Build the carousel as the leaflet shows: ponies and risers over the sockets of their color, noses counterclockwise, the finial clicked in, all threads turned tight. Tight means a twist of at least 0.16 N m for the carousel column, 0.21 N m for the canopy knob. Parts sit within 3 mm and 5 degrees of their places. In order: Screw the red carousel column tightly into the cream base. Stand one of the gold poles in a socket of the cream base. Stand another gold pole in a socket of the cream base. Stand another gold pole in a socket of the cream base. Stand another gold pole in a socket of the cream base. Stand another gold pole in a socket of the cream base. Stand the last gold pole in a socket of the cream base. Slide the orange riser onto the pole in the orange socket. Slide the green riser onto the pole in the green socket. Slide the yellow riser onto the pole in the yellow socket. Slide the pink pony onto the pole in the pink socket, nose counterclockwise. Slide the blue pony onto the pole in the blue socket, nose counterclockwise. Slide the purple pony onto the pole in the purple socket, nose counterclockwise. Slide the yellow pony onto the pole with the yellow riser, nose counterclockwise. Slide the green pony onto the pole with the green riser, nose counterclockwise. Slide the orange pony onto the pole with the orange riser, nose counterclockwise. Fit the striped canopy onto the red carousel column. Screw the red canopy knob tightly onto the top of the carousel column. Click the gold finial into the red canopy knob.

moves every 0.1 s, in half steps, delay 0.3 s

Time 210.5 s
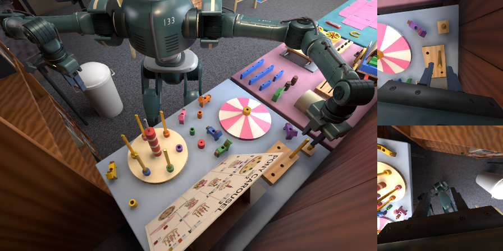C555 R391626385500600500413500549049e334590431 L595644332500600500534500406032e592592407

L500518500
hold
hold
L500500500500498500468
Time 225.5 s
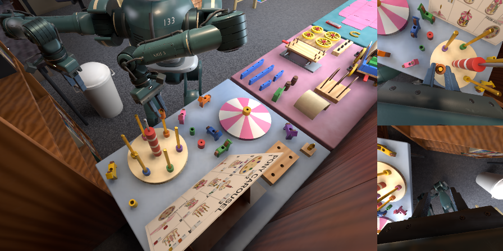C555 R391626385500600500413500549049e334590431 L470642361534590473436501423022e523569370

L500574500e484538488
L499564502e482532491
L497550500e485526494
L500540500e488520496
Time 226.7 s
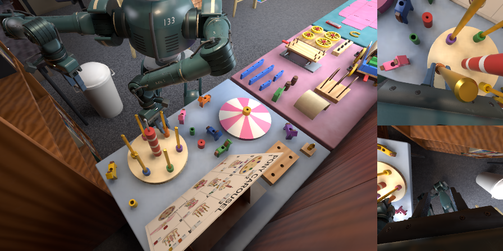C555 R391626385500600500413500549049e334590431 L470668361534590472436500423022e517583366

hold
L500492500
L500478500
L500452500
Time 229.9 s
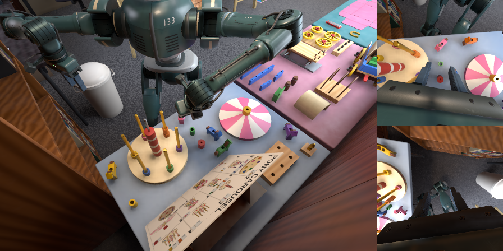C555 R391626385500600500413500549049e334590431 L495644364482590540591500541043e566575382

L506600512e495540484
L502588507e490538483
L500560503e498540489
L500530500500500500500e505534496
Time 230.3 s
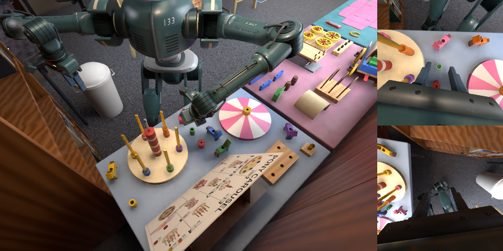C555 R391626385500600500413500549049e334590431 L497660367480590540590500544043e568581381

L501512498e501514498
Le498502499
L500500500
hold
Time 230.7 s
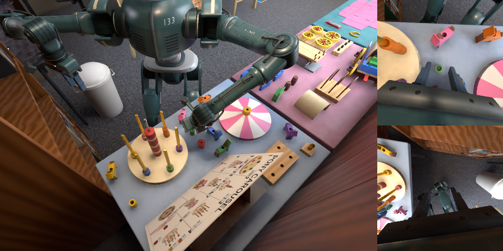C555 R391627385500600500413500549049e334590431 L497671368481590540590500544043e567589378

hold
hold
L499516502
L500532503
L500540503501500498500
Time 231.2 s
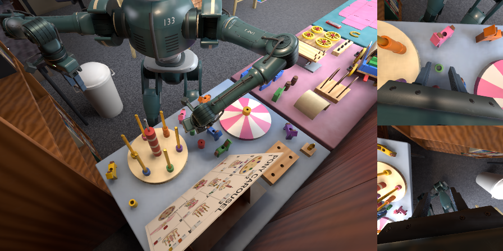C555 R391626385500600500413500549049e334590431 L497672368481590540590500544043e567589378

L500536500
L500524500
hold
hold
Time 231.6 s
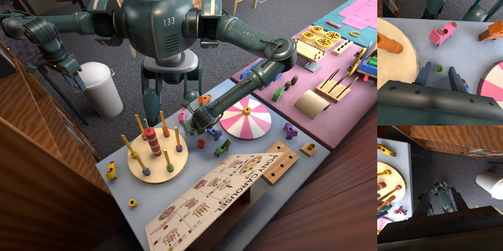C555 R391626385500600500413500549049e334590431 L497678368481590540590499544043e566593377

L500500500500500500460
L501500498500500500460
L500500500500500500460
L500500500500500500467
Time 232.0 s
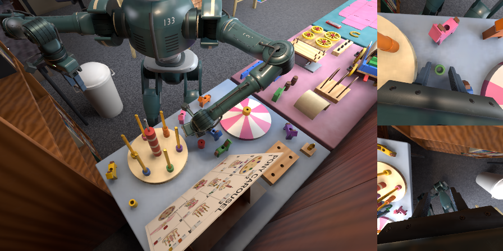C555 R391626385500600500413500549049e334590431 L497680368481590540590499544042e565594377

hold
hold
hold
hold
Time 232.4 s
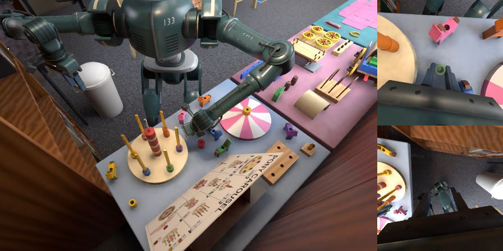C555 R391626385500600500413500549049e334590431 L497680368481590540590499544023e565594377

L500486500
L500468500
L500440497
L499414494e509456514
L496394489e508448516
L493384482500498500500e504450515
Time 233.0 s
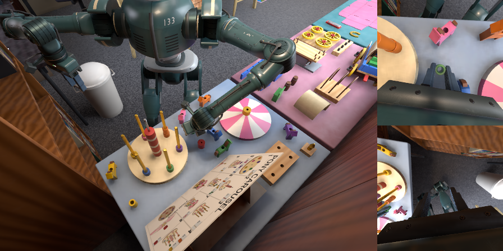C555 R391626385500600500413500549049e334590431 L497673368481590540590499544023e567591378

L490386473500496500500e499456512
L488390463500494500500e486458505
L482404454503494500500e474462495
L476416445503494500500
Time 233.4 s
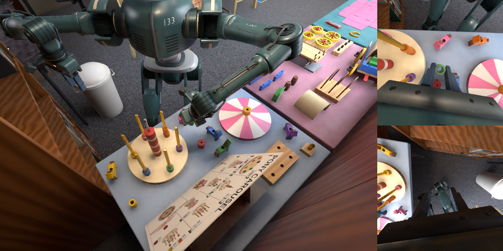C555 R391626385500600500413500549049e334590431 L496650364480590539589500546023e568580381

L473432432500492500500
L472442424500490500500
L467454410500488500500
L462462401500486500500e418498463
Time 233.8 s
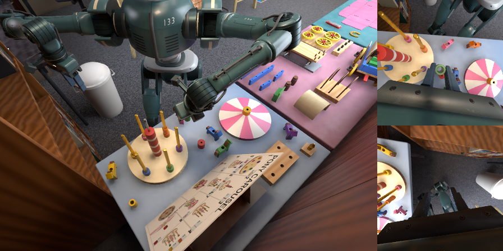C555 R391626385500600500413500549049e334590431 L492632352479590539587499550023e561574379

L461468398498486499500e406502465
L463474400498488499500e395512466
L468494416497490500500e403522469
L473516432e416530479
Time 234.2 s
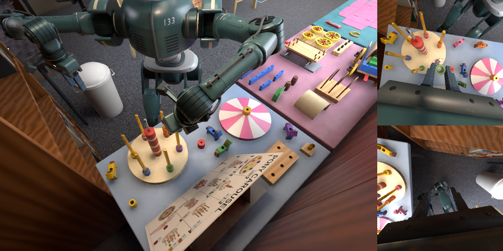C555 R391626385500600500413500549049e334590431 L484623332475589537582499558023e544573371

L487530458498496499500
L494532481500498500500
L501522496
L500510500
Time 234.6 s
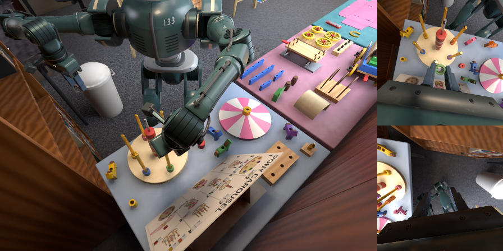C555 R391626385500600500413500549049e334590431 L479623319473590535579499561023e529577367

hold
L500502500
hold
hold
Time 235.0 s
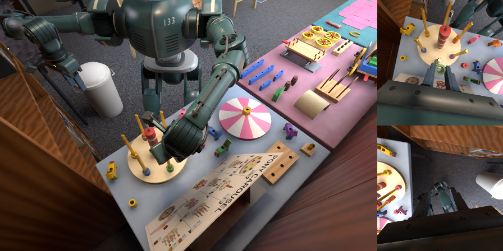C555 R391626385500600500413500549049e334590431 L479627318473590535579499562023e527581366

hold
L494502505
L488504513
L484506518
L484508518
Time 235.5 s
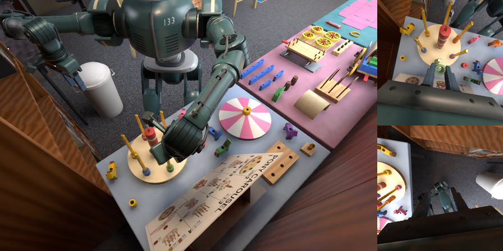C555 R391626385500600500413500549049e334590431 L479628318473590535579499562023e527581366

L486512515
L493514510
L496512505
L499510502
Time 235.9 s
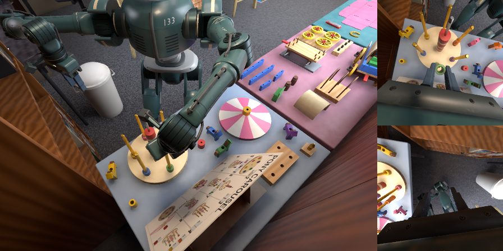C555 R391626385500600500413500549049e334590431 L475629322473590535579499562023e529580366

L500510500
L500512500
L500518500
L500524500
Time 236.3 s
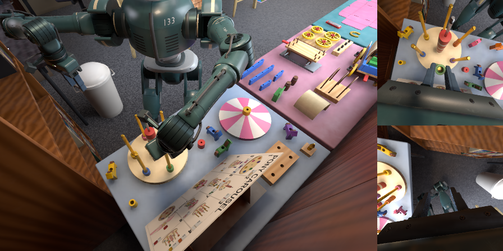C555 R391626385500600500413500549049e334590431 L475632322473590535579499562023e530581366

L501536498
L501546498
L500558500e502520497
L500564500e501524496
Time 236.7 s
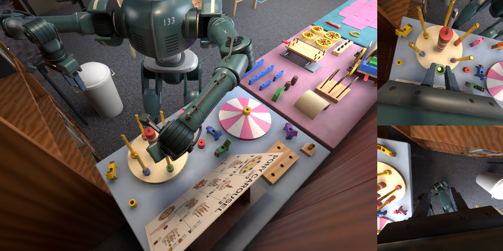C555 R391626385500600500413500549049e334590431 L475637322473590535579499562023e531583366

L500574500e499534494
L500580500e496536495
L498574499e495536496
L498564499e494532498
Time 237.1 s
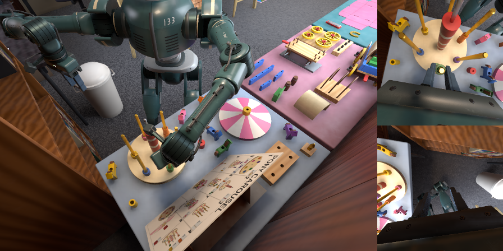C555 R391626385500600500413500549049e334590431 L475650322473590536579499562023e531589365

L500550500
L500540500498500499500
L501526498
L500516500
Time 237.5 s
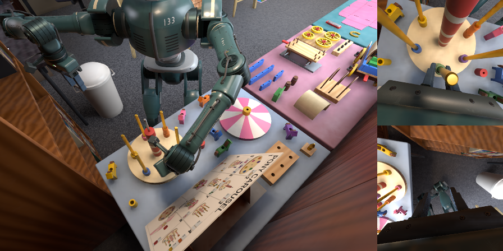C555 R391627385500600500413500549049e334590431 L475664322473590536579499562023e529596364

L500508500
hold
hold
L500504500500500500513
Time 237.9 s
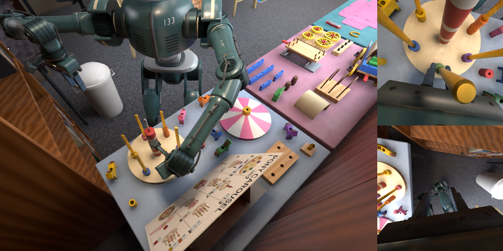C555 R391626385500600500413500549049e334590431 L475667322473590535579499562023e529598364

hold
L500504500
hold
R502502494500500500494 L500492500
R506506485499496502500 L500480500
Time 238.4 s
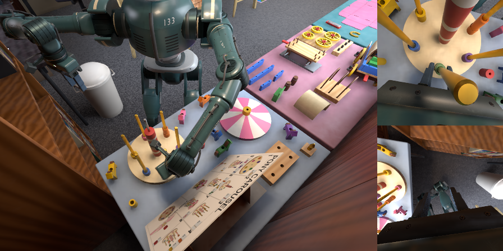C555 R391627385500600500413500549049e334590431 L475668322473590535579499562036e529598364

R517512468496490502500 L500456500
R528520446492482504500e519486452 L500430500
R539528424491474506500e527482435 L500406500
R547534408488470506500 L500390500
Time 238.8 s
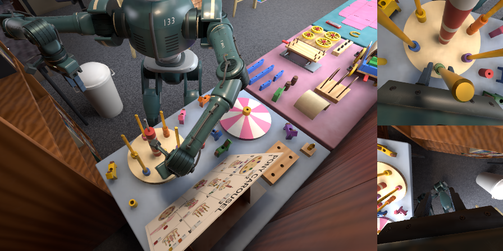C555 R392627383499600500412499548043e335589428 L475665322473590535579499562036e530596364

R551538398486466505500 L500386500e498444509
R552540394485466504500 L502394501e494448508
R554538395483466502500 L509414504498508499500e496456509
R555538394483466502500 L527440508495518496500
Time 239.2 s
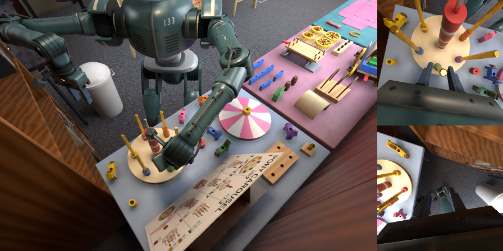C555 R401634366497600493405499530043e342587412 L475645322473590535579500562036e531585365

R555538394483466502500 L552470511490534493500
R558538393483464500500 L576496515483550490500
R557538395484464498500 L594514518477562490500
R557538395484466498500 L604524521473568492500e587478531
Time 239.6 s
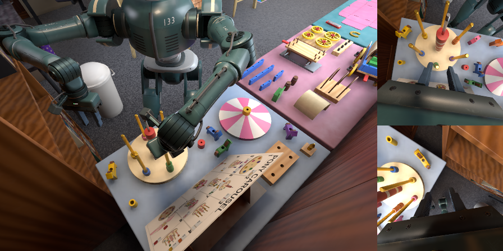C555 R411641348498599483400500509043e350588401 L477630323476591535582500557036e531579367

R557536395482466497500 L607530521474572495500e596484539
R558536396482466497500 L608530519471572498500e602494547
R557536398484466495500 L598528516473568502500e602506551
R557536398484466495500 L585524517476562505500
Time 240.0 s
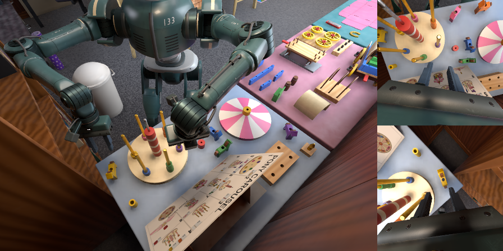C555 R425650323505596472402500481043e365595387 L499632327497597523599500512036e550573374

R550534407486470495500 L568520513482550504500
R542534424489476494500 L553518512488534503500
R533538440492486497500 L538520509493520502500
R526548449496494499500 L525524506
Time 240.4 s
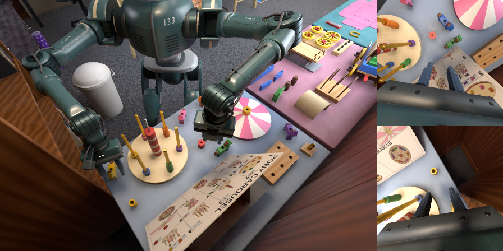C555 R437658303516592465409500458043e380602379 L518638331502600505594500466036e570576384

R519550462 L513520502
R508540479498500499500 L504510501
R500524493
R498512499
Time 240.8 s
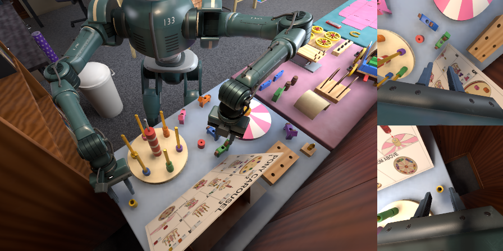C555 R444667291521590463413500450043e395609375 L525642333500600500589500454036e575579388

R500506500
hold
hold
hold
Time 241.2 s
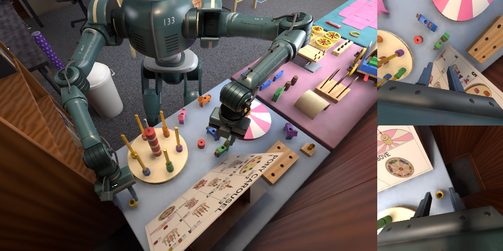C555 R444672289522590463413500450043e396611375 L526643333501600500589500454036e575579388

R503506502
R504516505501500498500
R505532506
R504540505
R502538504
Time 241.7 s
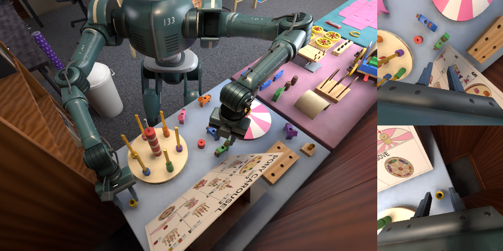C555 R445673290522590463413500450043e396612375 L526643333501600500589500454036e575579388

R502524501
R500512500
hold
hold
